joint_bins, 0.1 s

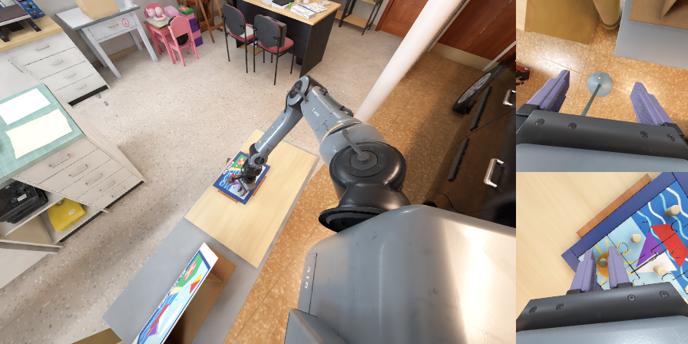R joints 61 67 -120 96 -14 -6 -119, 366 -371 38, 25 27 -93, 74 -67 1, 21. L joints -27 -7 25 138 38 -97 102, 245 423 212, 23 12 -96, -25 -95 -18, 94. Torso joints 647. Base. Head -73 61. Camera 179 -62 902, 14 -46 -88, -96 -29 0

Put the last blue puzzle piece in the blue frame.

129 130 128 131 126 127 128 158 128 128 128 128 128 128 128 255 128 128 128 128 128 128
